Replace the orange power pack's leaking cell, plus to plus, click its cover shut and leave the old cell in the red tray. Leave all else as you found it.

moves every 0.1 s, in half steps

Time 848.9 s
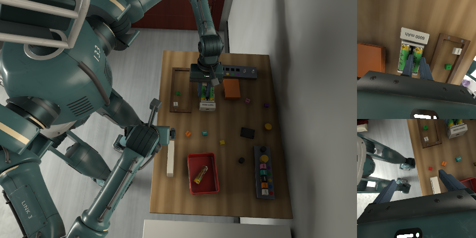C565 R484684326503587550600499495110e442654239 L529709374499598480400500504022e511642458

hold
hold
L500498500
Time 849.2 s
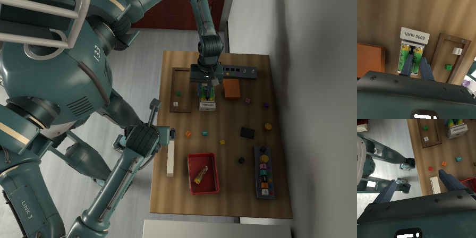C565 R484684326503587550600499495110e442654239 L529709374499598480400500504022e511642458

L500482500
L502462501
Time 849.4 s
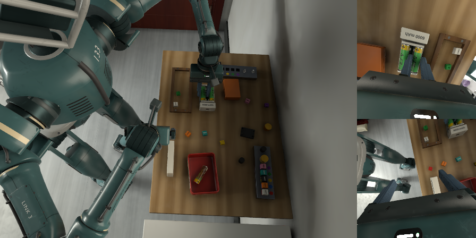C565 R484684326503587550600499495110e442654239 L529708374499598480400500504022e511642458

L506438502
L518426505497500501540
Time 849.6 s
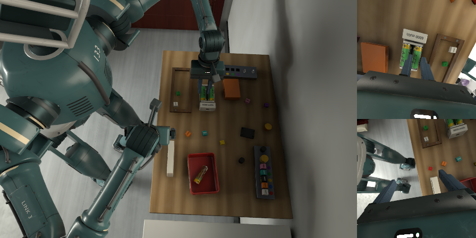C565 R484684326503587550600499495110e442654239 L530702374499598479400500504022e510641458

L557442510483498501540
L595472515467496503540
